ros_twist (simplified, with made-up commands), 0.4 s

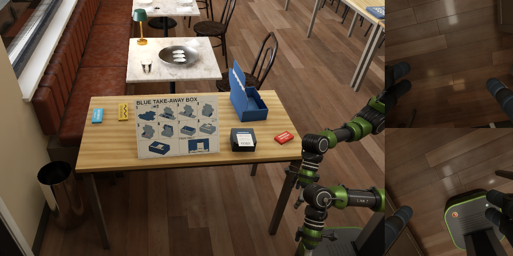R 501 43 143, 10 0 -99, -24 -97 -2, 85, tips 0 -52 146, 12 51 147, -12 50 147. L 550 283 134, 0 0 -100, 24 97 0, 88, tips 0 53 145, 12 -52 146, -12 -52 147. Base. Camera 989 832 1173, -5 -76 -65, -100 4 3

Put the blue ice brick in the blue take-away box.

right_twist: {linear: {x: 0.001, y: 0.000, z: 0.000}, angular: {x: 0.00, y: 0.00, z: 0.00}}
right_gripper: {position: 0.085}
right_thumb: {thumb_x: 0.000, thumb_y: 0.000, thumb_z: 0.000}
right_index: {index_x: 0.000, index_y: 0.000, index_z: 0.000}
right_middle: {middle_x: 0.000, middle_y: 0.000, middle_z: 0.000}
left_twist: {linear: {x: 0.001, y: 0.000, z: 0.000}, angular: {x: 0.00, y: 0.00, z: 0.00}}
left_gripper: {position: 0.089}
left_thumb: {thumb_x: 0.000, thumb_y: 0.000, thumb_z: 0.000}
left_index: {index_x: 0.000, index_y: 0.000, index_z: 0.000}
left_middle: {middle_x: 0.000, middle_y: 0.000, middle_z: 0.000}
cmd_vel: {linear: {x: 0.176, y: 0.038}, angular: {z: -0.091}}
